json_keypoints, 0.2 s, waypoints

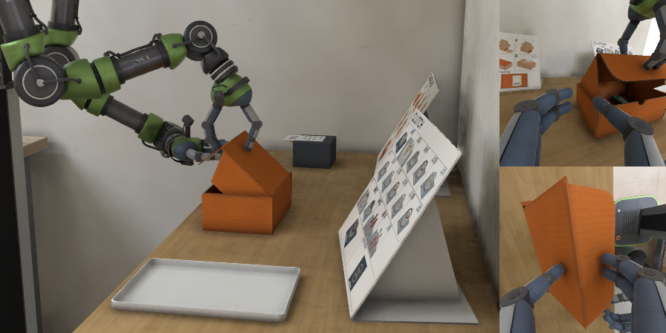R 521 -5 1047, 0 0 -100, -100 2 0, 55, tips 0 -37 145, 12 35 146, -12 36 146. L 464 148 989, 94 -33 -1, -33 -94 -5, 29, tips 0 24 146, 12 -23 147, -12 -22 146. Base. Camera 904 -1536 1367, -21 95 -23, 98 22 -1
{"right": {"points": [520.6, -4.7, 1166.6, 558.1, -5.4, 1046.7, 483.3, -3.7, 1046.6], "thumb": [0.0, -36.5, 145.0], "index": [11.5, 35.3, 146.3], "middle": [-11.5, 35.6, 146.5]}, "left": {"points": [351.2, 188.2, 990.1, 456.3, 125.3, 987.8, 472.6, 171.4, 990.3], "thumb": [0.0, 23.6, 145.8], "index": [11.5, -22.6, 146.7], "middle": [-11.5, -22.4, 146.4]}, "base": [0.0, 0.0, 0.000]}

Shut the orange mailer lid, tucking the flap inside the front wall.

{"right": {"points": [495.9, -3.4, 1153.4, 553.3, -4.6, 1043.0, 488.8, -3.2, 1029.1], "thumb": [0.0, -31.6, 144.5], "index": [11.5, 31.9, 145.7], "middle": [-11.5, 30.6, 146.5]}, "left": {"points": [365.5, 240.7, 978.5, 469.5, 176.0, 978.7, 486.0, 221.3, 988.8], "thumb": [0.0, 23.7, 145.8], "index": [11.5, -22.8, 146.7], "middle": [-11.5, -22.7, 146.4]}}
